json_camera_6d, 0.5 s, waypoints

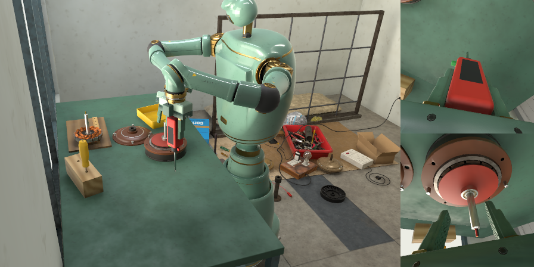R -145 -53 1602, -16 98 -10, 97 14 -19, 55. L -84 -3 1267, -4 88 47, 75 34 -57, 42. Base. Camera 842, 4 -88 -47
{"right": {"position": [-0.145, -0.053, 1.602], "rotation": [0.169, 0.126, 0.978, 0.973, 0.136, -0.186], "gripper": 0.055}, "left": {"position": [-0.084, -0.003, 1.267], "rotation": [0.662, -0.328, 0.674, 0.749, 0.338, -0.570], "gripper": 0.042}, "base": [0.000, 0.000, 0.000]}

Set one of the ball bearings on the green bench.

{"right": {"position": [-0.147, 0.007, 1.594], "rotation": [0.168, 0.126, 0.978, 0.973, 0.138, -0.185], "gripper": 0.051}, "left": {"position": [-0.084, -0.004, 1.267], "rotation": [0.662, -0.328, 0.674, 0.749, 0.338, -0.570], "gripper": 0.032}, "base": [0.000, 0.000, 0.000]}
